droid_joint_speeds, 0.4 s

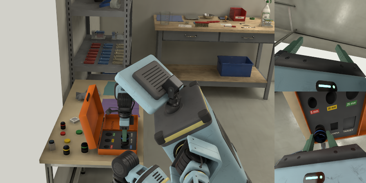R joints 142 42 -94 133 -72 87 -90, 355 -143 88, -1 0 -100, 1 -100 0, 40. L joints 144 94 -84 126 -77 109 -145, 346 446 142, 9 0 -100, 0 100 0, 110. Torso joints 333. Base. Camera 293 1414 1052, 0 -91 -41, -100 -1 3

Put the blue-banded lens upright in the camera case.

[-0.06, -0.01, -0.04, 0.02, -0.09, -0.04, 0.03, 0.68, 0.00, 0.00, 0.00, 0.00, 0.00, 0.00, 0.00, 0.00, 0.000, 0.000, 0.000, 0.000]
